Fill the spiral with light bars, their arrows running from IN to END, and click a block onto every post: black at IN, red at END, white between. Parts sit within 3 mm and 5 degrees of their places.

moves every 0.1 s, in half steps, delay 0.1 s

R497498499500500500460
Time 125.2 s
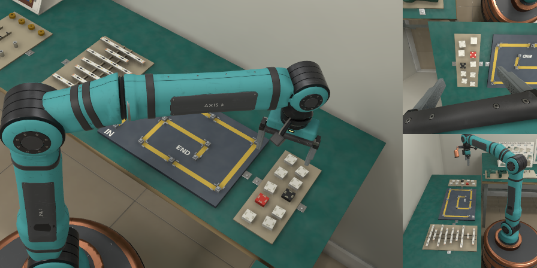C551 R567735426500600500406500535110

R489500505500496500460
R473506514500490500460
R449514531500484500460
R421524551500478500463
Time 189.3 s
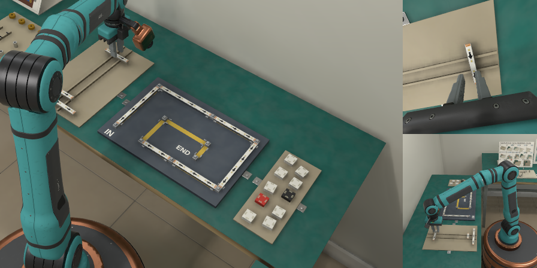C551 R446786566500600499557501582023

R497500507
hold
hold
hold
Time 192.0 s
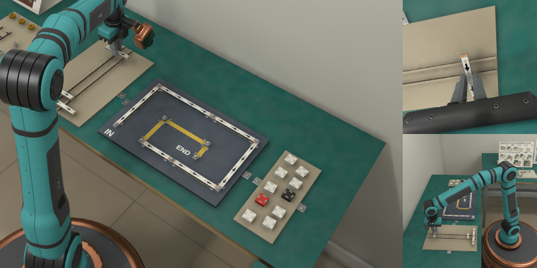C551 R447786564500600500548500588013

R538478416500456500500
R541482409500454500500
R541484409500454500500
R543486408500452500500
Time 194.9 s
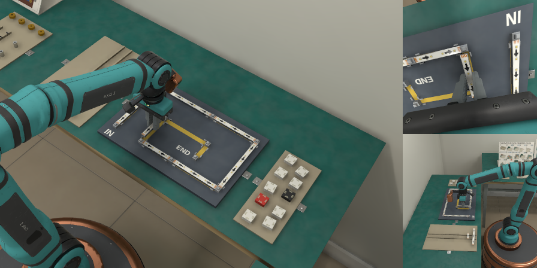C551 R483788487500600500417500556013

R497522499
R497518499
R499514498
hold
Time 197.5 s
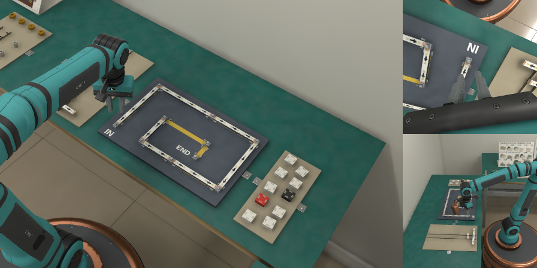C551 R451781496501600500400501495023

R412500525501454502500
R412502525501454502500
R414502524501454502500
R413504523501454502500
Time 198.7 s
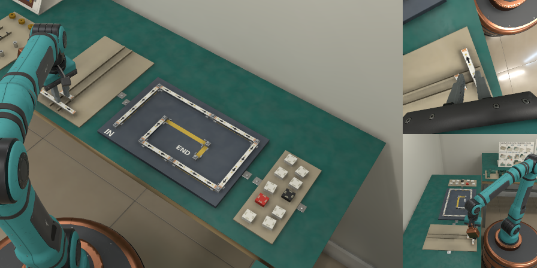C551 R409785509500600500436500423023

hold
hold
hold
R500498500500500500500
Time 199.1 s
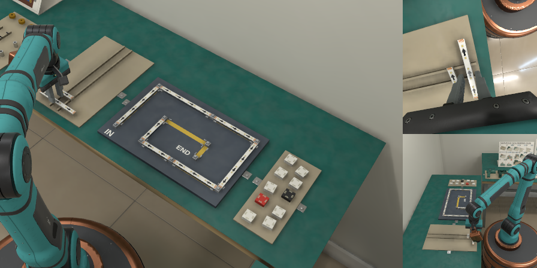C551 R406787510500600500442500418023

hold
R500506500
R501520497
R501530497
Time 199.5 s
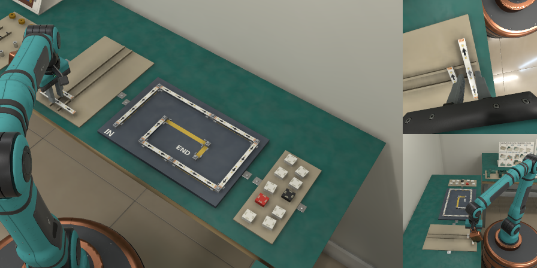C551 R406788510500600500442500418023

R502528499
R500520500
hold
hold
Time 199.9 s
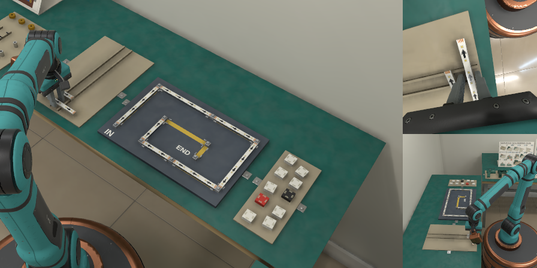C551 R406792510500600500442500418023

hold
R501498497500500500477
hold
hold
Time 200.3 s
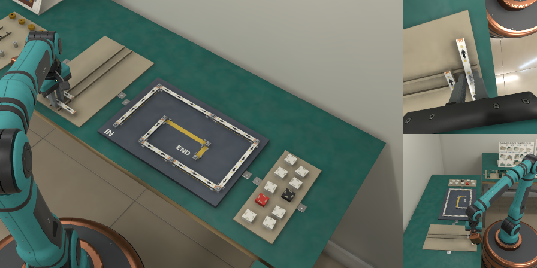C551 R406793510500600500442500418013

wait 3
R499478498
R502460499
R516454495
R536464490
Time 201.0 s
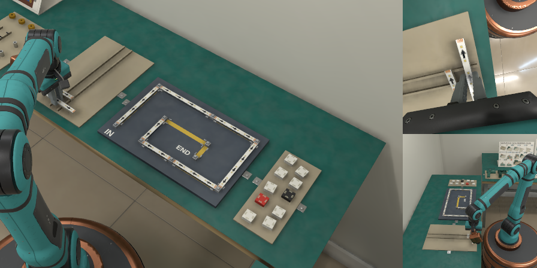C551 R406789510500600500442500418013

R570472483
R596474477500498500500
R615476474
R623480472
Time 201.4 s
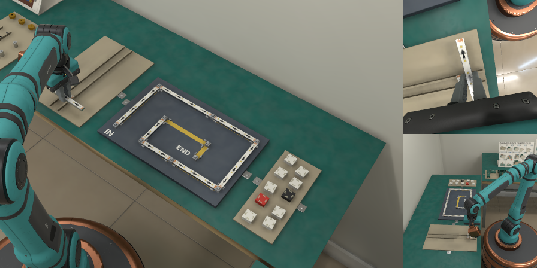C551 R418784507499600500443500418013

R626484472
R627488470
R627490470
R627494470
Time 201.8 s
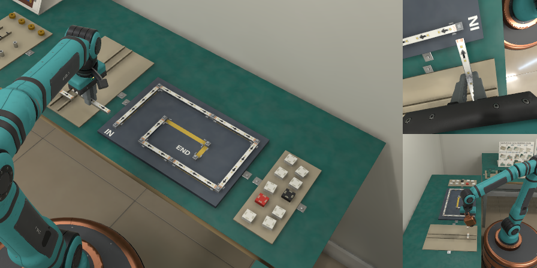C551 R437782503499600500443500418013

R628496471
R628498471
R627500470
R627502470498498497500
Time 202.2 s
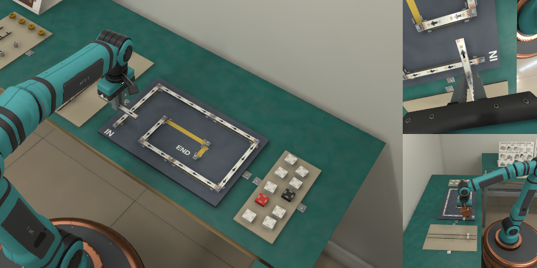C551 R461781498499600500443500418013

R627506470
R628508471
R628512471
R625514471
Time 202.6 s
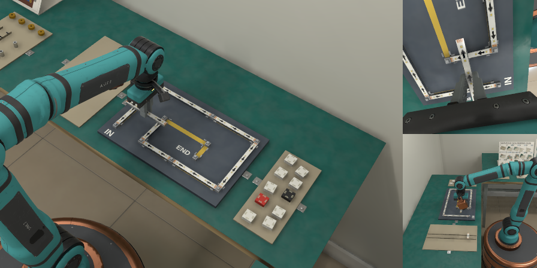C551 R480782493499600500444500417013

R619518472
R608520474
R585520481
R557518486
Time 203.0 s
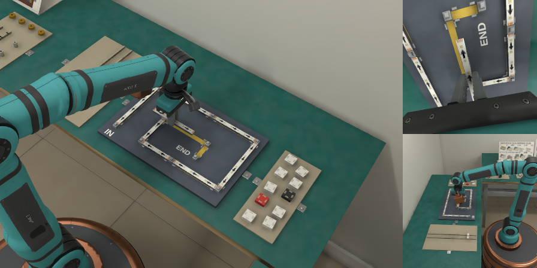C551 R503785488499600500443499418013

R531514493
hold
hold
hold
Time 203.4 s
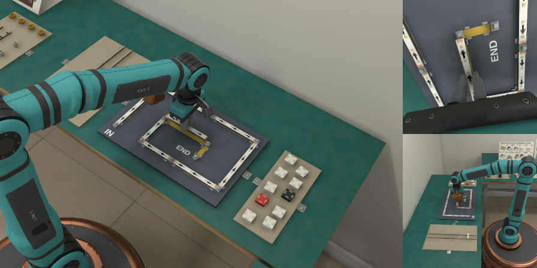C551 R509788487500600500443500417013

hold
hold
R497498499
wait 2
R497506499
R497514499
R497520499
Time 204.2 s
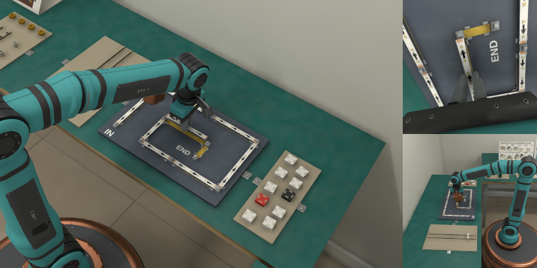C551 R508788487500600500443500417013

R497520499
R499518498
R499514498
hold
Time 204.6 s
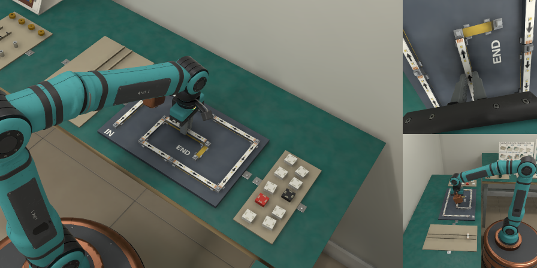C551 R508792487500600499443500417013

hold
hold
R497500499500498500510
hold
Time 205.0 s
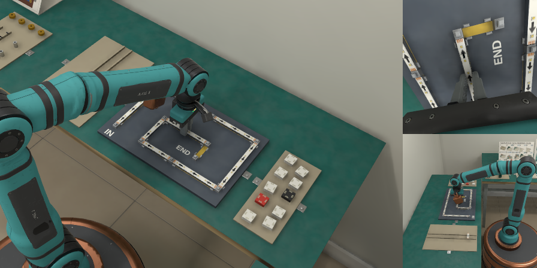C551 R508793487500600500444500417018

hold
hold
R499494498
R499478498
R497460499
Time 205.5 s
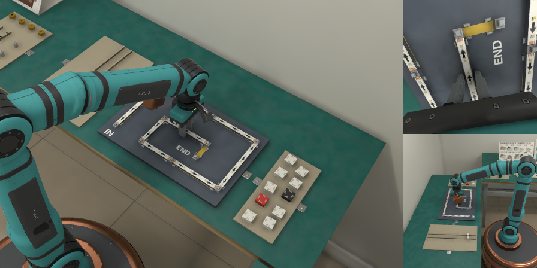C551 R508793487500600500444500417023

R482454504
R461458512
R426466521
R397470530
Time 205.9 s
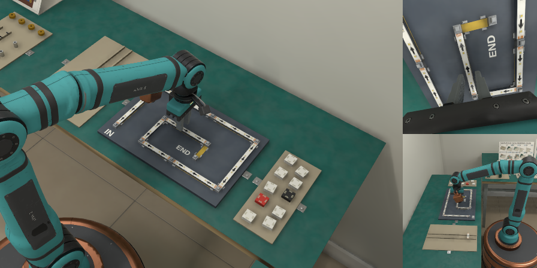C551 R503786489500600500444500417023

R376474536
R367478539
R365484540
R365488540
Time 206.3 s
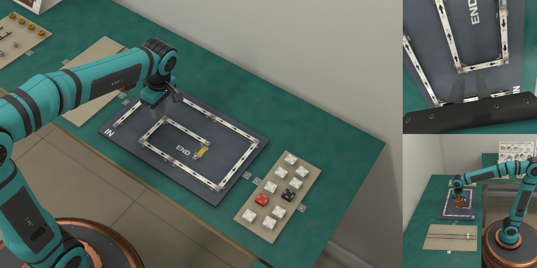C551 R484782495501600499444500417023

R366492542
R365494540
R365498540
R365500540
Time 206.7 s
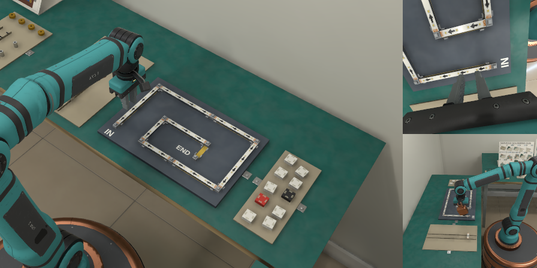C551 R461781502501600499444500417023

R365502540
R363506541
R363510541
R365514540501498502500
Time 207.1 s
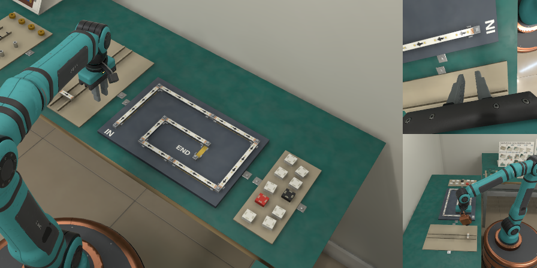C551 R438782510501600499444500417023

R373516538
R385518535
R411518526
R439518519
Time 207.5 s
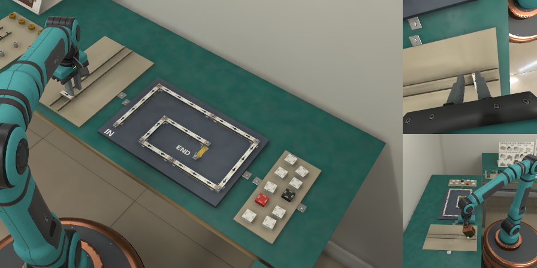C551 R417785516501600499445500417023

R466512509
hold
hold
hold
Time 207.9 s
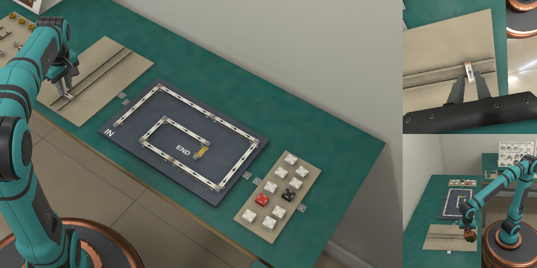C551 R411787518500600499445500417023

R501498497501500502500
hold
hold
hold
R500498500
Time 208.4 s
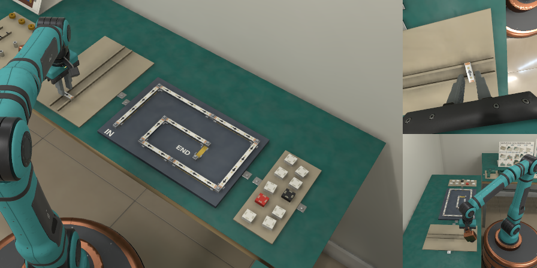C551 R411787518500600500445500417023

hold
R502498499
R502498499
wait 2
R501512497
R501526497500498500500
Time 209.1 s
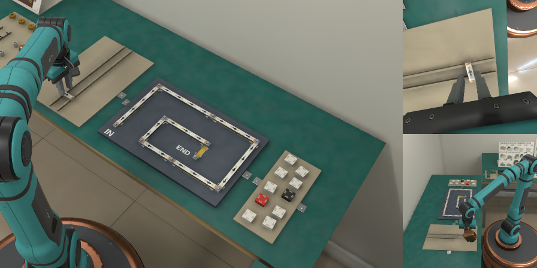C551 R412787518500600500445500417023

R501532497
R499526498
R499514498
hold
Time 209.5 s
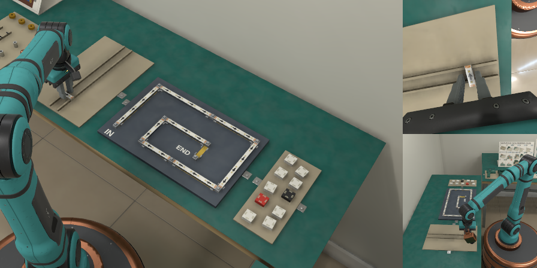C551 R412792518500600500446500416023

hold
R501498497500500500477
hold
hold
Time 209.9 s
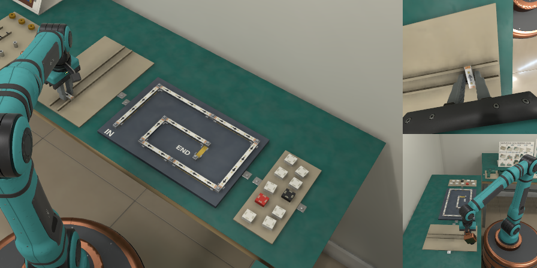C551 R412793518500600500446500416013

hold
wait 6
R501478497
R502460496
R515454491502510499500
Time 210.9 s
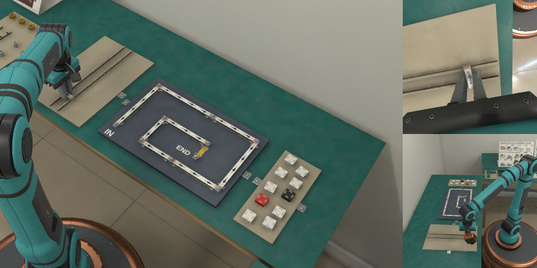C551 R412791518500600499446499416013

R533462482502522499500
R565472468500534500500
R593476457500542500500
R613480447500546500500
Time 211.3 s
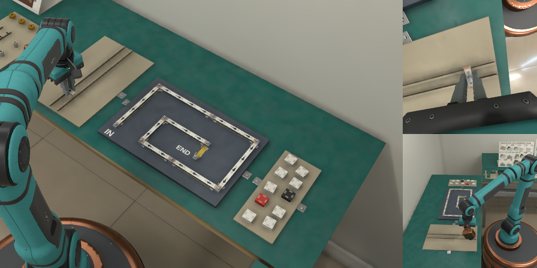C551 R419785515500600500435500424013

R621482445499546498500
R623484444499548498500
R623486444499548498500
R623490444501548497500
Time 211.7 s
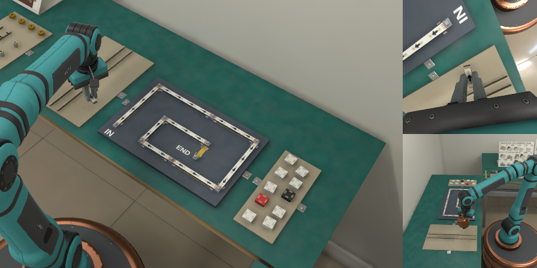C551 R439782506499600500416499445013

R623492444500548496500
R623494444498546497500
R622496442498548497500
R622498442499548498500
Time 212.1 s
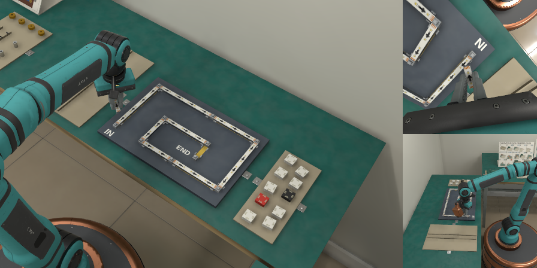C551 R460781497499600500404499471013

R622500442499548498500
R623502444499546498500
R623504444498546497500
R623506444498548497500
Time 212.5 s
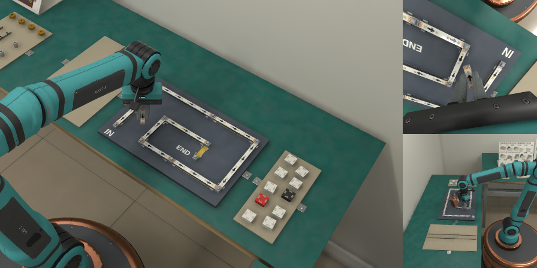C551 R478781488498600501400498496013

R624508443498548497500
R624510443499548498500
R623514444499546498500
R616516448499548498500
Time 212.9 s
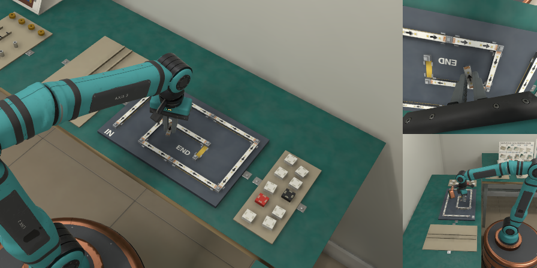C551 R499783479499600500403499524013

R605518453498546497500
R580520463498540497500
R556518473499530498500
R528512485499518498500
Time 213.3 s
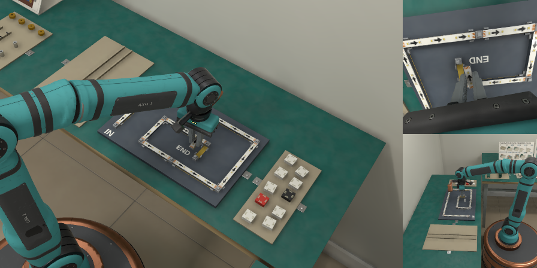C551 R517786471499600500413499549013

hold
hold
R499498498
hold
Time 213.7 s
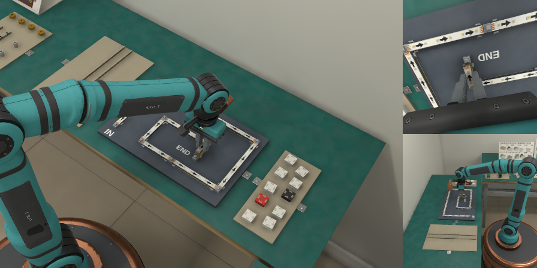C551 R521788469500600500417500556013

hold
R498506501
R498514501
R498520501
R499520498
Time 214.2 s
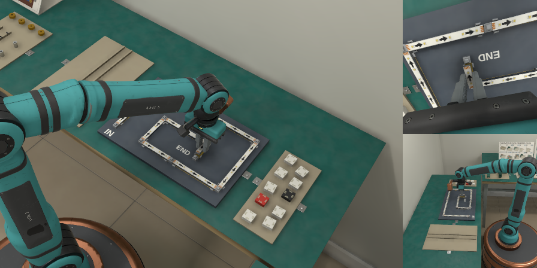C551 R521790469500600500417500556013

R499518498
R499514498
R497508499
hold
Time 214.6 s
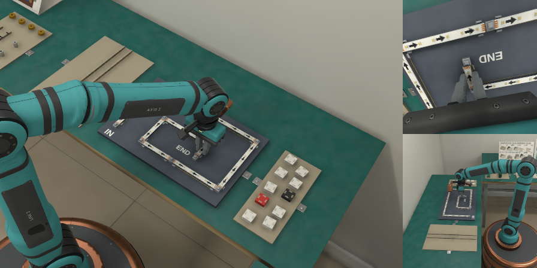C551 R521792469500600500417500556013

hold
hold
hold
R499498498500500500510
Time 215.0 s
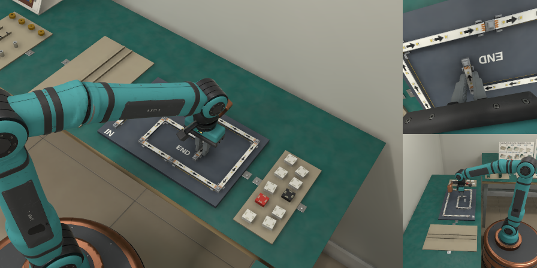C551 R521793469500600500417500556013

hold
hold
hold
R499488498
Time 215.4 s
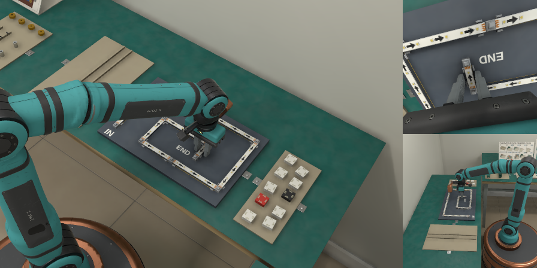C551 R521793469499600500417500556023

R499468498
R506456494
R518454487
R544460473500500500516
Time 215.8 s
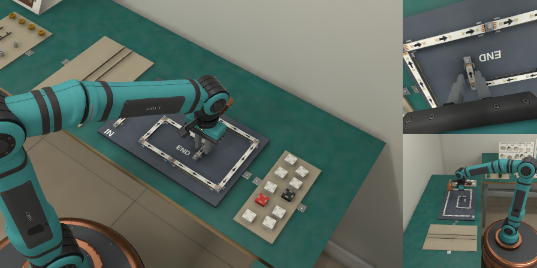C551 R522788468500600500417500556023

R573464458500502500500
R594470447
R606476440
R610482438
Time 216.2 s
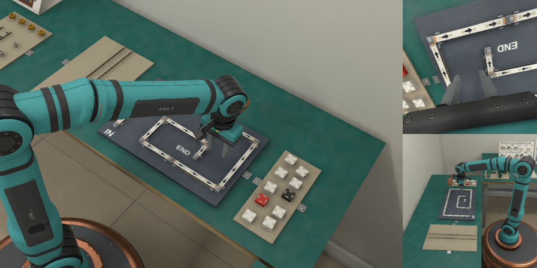C551 R537782460499600500418499557039

R611488437499500498500
R611494437
R610500435
R610504435
